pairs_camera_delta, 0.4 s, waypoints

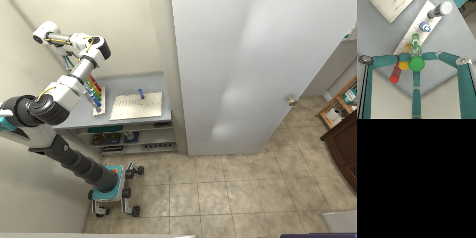R -721 -341 1158, 7 59 81, -93 33 -15, 26, tips 0 -19 199, 16 10 199, -17 10 199. Base. Camera 998, -9 -58 -81

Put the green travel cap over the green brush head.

position x=+5 y=+17 z=+27 rotation rx=-0.3 ry=+0.3 rz=-0.2 grip=-15 thumb thumb_x=+0 thumb_y=+11 thumb_z=-3 index index_x=-15 index_y=-9 index_z=-5 middle middle_x=+16 middle_y=-11 middle_z=-6 | base forward=+0 left=+0 turn_left=+0.0
